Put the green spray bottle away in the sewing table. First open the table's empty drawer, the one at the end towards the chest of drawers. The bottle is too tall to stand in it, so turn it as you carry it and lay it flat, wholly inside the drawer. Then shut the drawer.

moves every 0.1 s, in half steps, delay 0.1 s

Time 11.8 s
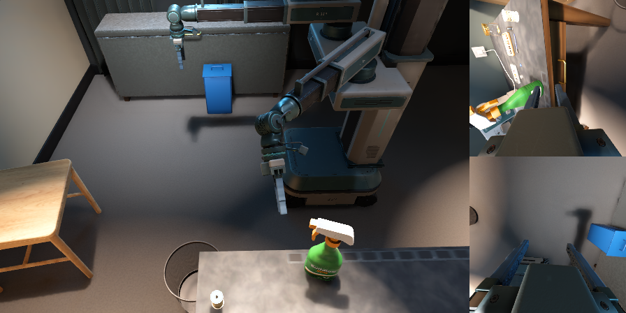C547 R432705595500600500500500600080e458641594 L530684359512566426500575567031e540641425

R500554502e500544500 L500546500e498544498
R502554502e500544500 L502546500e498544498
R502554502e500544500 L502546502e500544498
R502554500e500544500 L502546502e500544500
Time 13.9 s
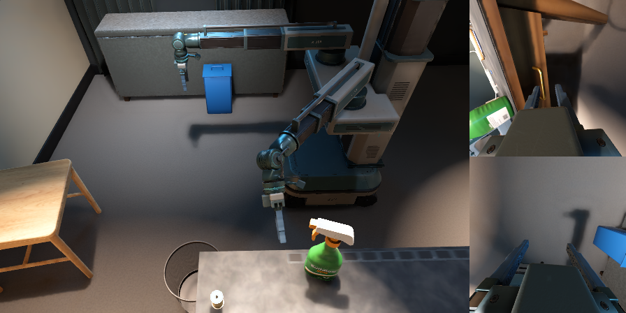C547 R432736595500600500500500600080e458673594 L533716353513568427500573568031e541673418

L517516457513502501500
L510514471513500501500
L506514482511500502500
L505512487511502502500
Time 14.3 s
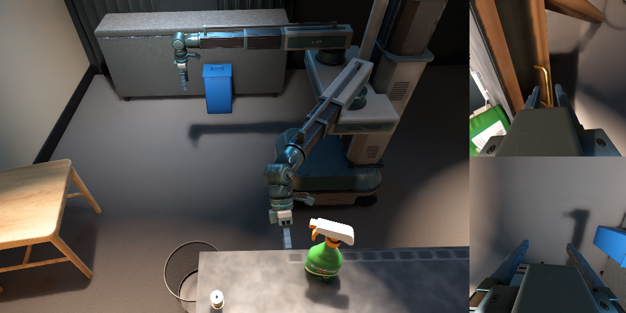C547 R432736595500600500500500600080e458673595 L537720343511574434500566575031e544673406

L504512489511502502500
L502512491511500502500
L503510493510500500500
hold
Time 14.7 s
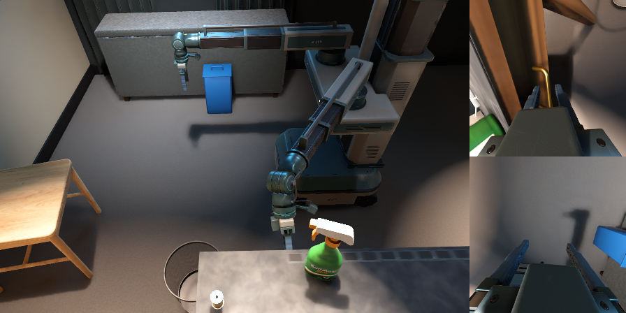C547 R432736595500600500500500600080e458673594 L537723340510580440500560580031e544673400

L502500498502500502469
hold
hold
L502498498500500500500
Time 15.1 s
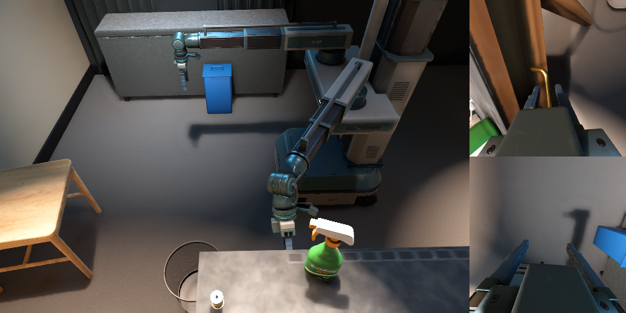C547 R432736595500600500500500600080e458673594 L537724340510581442500558581031e545673398

hold
hold
hold
hold
